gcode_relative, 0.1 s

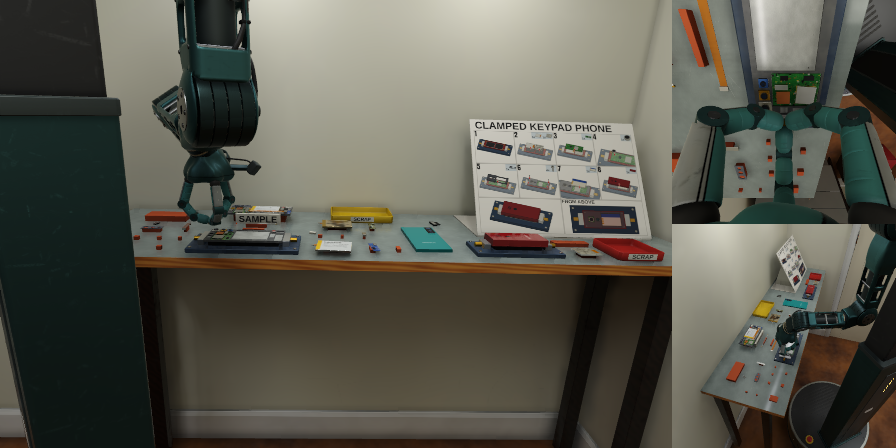R 191 257 45, 0 0 -100, -94 -34 0, 5, tips 0 -10 136, 9 5 136, -10 6 136. Base. Camera -186 -543 296, 65 71 -28, 75 -67 3

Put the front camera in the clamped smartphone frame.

G91 G1 X0.2 Y-0.2 Z-0.8 A0.0 B0.0 C0.0 S0.0
